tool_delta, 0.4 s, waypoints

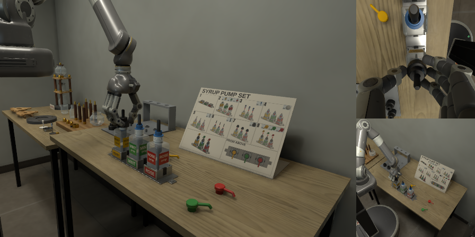R -204 226 903, 0 100 0, -77 0 -64, 42, tips 0 -30 176, 30 22 177, 0 34 179, -30 23 176. Base. Camera 381, 1 23 97, 100 -3 0

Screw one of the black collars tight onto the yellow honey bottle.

R497500500500500456517t500489500i500515501m500510499r500515501 B500500500
